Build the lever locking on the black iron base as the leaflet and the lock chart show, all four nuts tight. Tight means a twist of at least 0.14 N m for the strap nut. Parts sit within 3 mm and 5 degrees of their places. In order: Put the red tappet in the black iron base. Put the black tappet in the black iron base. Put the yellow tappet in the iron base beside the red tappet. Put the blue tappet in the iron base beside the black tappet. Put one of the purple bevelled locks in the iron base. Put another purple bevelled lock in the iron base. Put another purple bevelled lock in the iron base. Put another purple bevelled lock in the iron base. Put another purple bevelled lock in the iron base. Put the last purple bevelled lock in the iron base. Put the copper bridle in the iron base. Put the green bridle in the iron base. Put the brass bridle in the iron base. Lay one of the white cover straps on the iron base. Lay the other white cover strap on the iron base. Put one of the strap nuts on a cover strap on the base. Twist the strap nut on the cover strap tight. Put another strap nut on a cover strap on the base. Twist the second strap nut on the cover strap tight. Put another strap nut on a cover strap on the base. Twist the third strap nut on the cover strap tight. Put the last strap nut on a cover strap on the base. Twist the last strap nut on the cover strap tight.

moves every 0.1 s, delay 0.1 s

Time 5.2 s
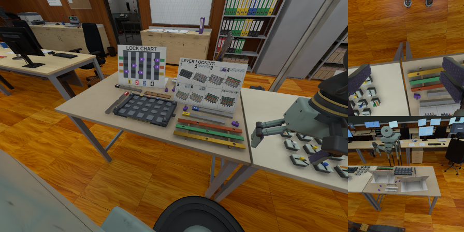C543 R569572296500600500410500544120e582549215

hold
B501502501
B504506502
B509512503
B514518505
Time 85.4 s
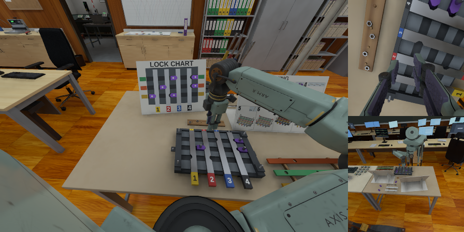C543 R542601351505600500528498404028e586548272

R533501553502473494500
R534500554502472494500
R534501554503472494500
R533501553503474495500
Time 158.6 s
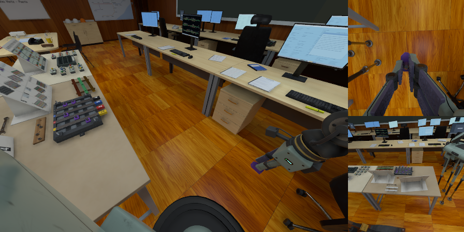C543 R574601299489598517582500557010e578570202

B549469488
B546472489
B543474489
B540476490
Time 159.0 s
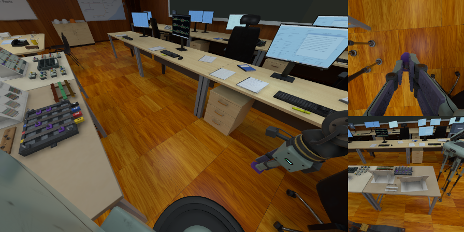C543 R574601299489598517582500557010e579570202

B537477491
B536478491
B532481492
B528483493
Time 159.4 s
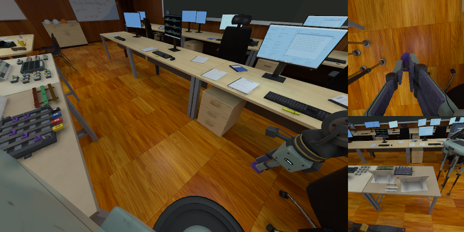C543 R574601299489598517582500557010e579570202

B525485494
B522486494
B519488495
B516490496
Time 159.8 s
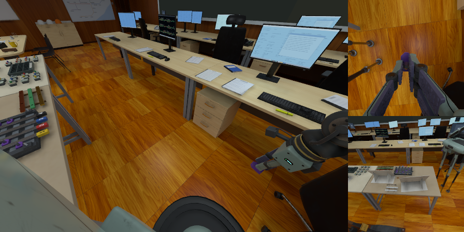C543 R574601299489598517582500557010e580570202

B512493497
B509495498
hold
hold
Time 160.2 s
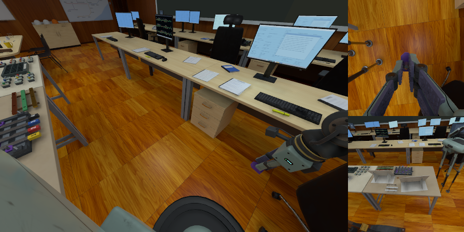C543 R574601299489598517582500557010e581570203

hold
hold
hold
hold
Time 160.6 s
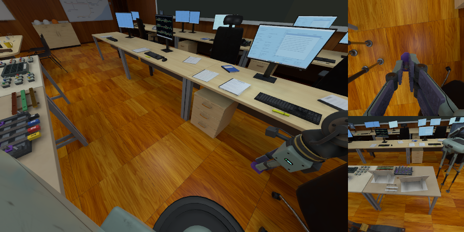C543 R574601299489598517582500557010e581570203

B502500502
B506500507
B512501514
B518501521
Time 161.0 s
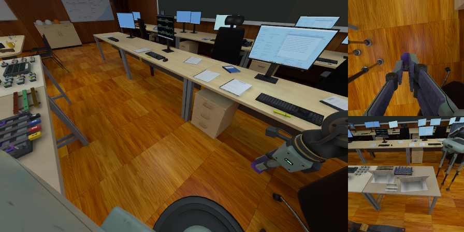C543 R574601299489598517583500556010e581570202

B524501528
B529501534
B534502539
B538503545
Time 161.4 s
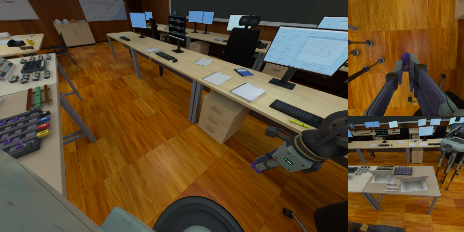C543 R574601299489598517582500557010e580570200

B543503551
B547503556
B551504560
B555505565
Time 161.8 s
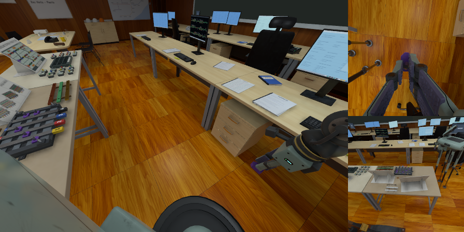C543 R574601299489598517582500557010e580570198

B559505569
B562505572
B565506576
B568507581
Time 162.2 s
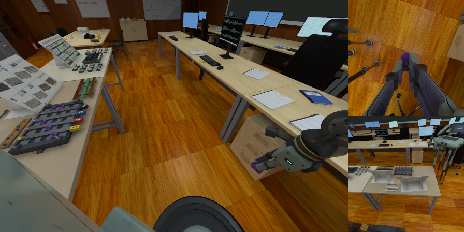C542 R574601299489598517582500557010e579570197

B568507580
B569507581
B572507585
B572507586
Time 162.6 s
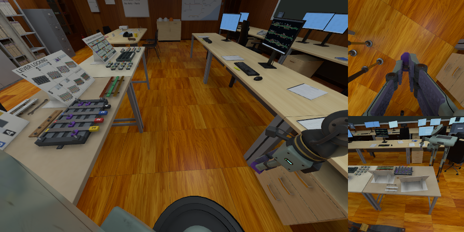C543 R574601299489598517583500557010e580570197

B573508587
B571507583
B572507585
B571507584
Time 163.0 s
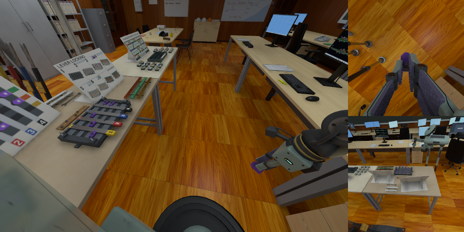C543 R574601299489598517582500557010e580570197

B570507582
B567507578
B564506576
B562506573
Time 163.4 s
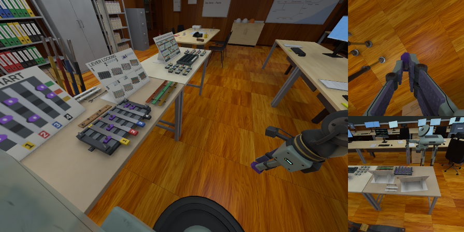C543 R574601299489598516582500557010e580569197

B558505568
B554504564
B550504560
B546503555
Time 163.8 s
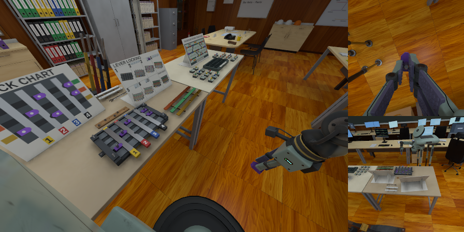C543 R574601299489598516582500557010e580569198

B542503550
B538502544
B533502538
B528501533
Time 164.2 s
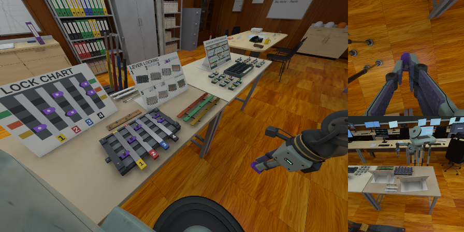C543 R574601299489598516582500557010e580569200

B522501526
B517501520
B511501513
B505500507
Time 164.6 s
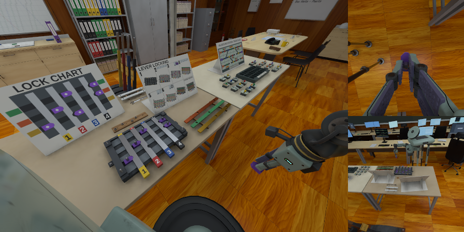C543 R574601299489598516582500557010e581569202

hold
hold
hold
hold
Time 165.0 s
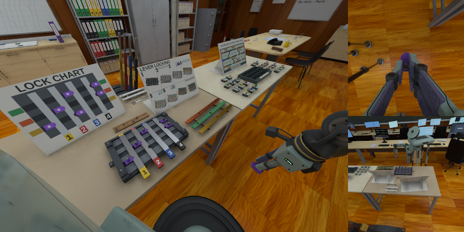C543 R574601299489598517583500557010e581570203

R492498503
R481497507500499500500
R466498512500493500500
R455500516500487500500
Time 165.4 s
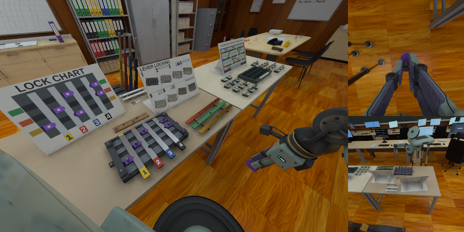C543 R569601301489598516582500558010e582568204

R446500519500480500500
R442500521500475500500
R440500521500471501500
R442500521500469501500
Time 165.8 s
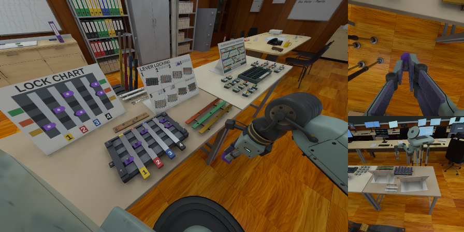C543 R546601309486598512560499580010e588565219

R441500521500466501500
R440500521500465501500
R441499521500465501500
R441499521500465501500
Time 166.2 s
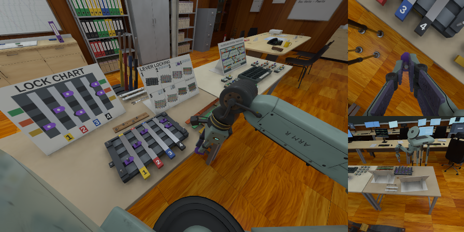C543 R521601318481598503516500599010e593562247

R441500521501465501500e483491580
R440500522501466501500
R442499522501469501500
R442501521500471501500
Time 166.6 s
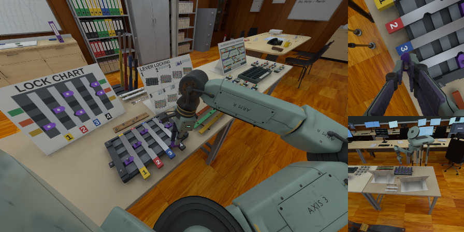C543 R496601327482598493466500594010e586558281

R447508519500475501500
R454516517501479501500
R469522512501486501500
R486522506501494500500
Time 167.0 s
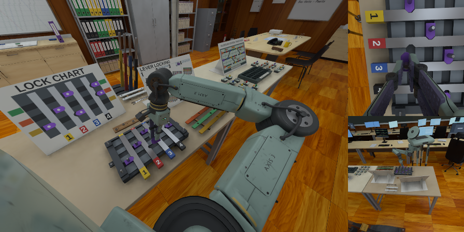C543 R475606334485598487436501577010e570558308

R497514502
hold
hold
hold
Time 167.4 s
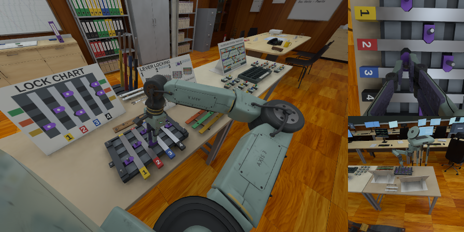C543 R473611335485598487434500575010e567561312

R501501500499499500500
R500503499498499499500
R499505499497499498500
R498505500497500497500
R499505501496500496500
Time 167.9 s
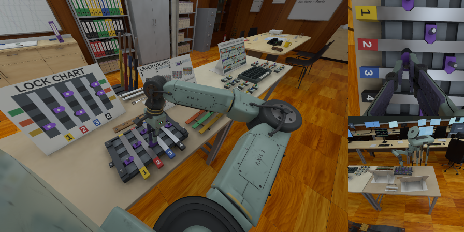C543 R473612334487598485434503575010e566561313

R499504501495500496500
R499504501495500496500
R499504501497500497500
R500504500
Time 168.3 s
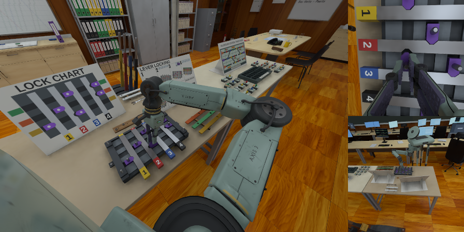C543 R472614335492597478434511574010e562561317

R500502500
R500501501501500501500
R500500500504500504500
R502501498508500507500
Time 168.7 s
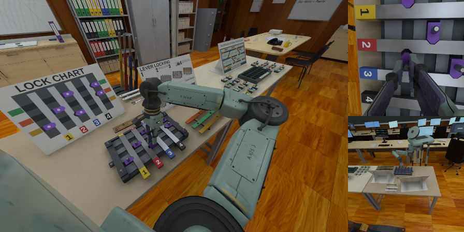C543 R472615335493597478434512574010e561561317

R502501498507500506500
R502502499504500504500
R501503500
R501503500
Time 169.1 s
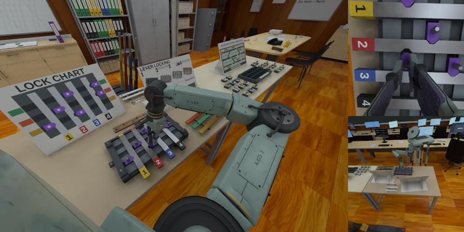C543 R473616335485598486434501575010e567563313

R501501500
hold
hold
R500500500500500500511
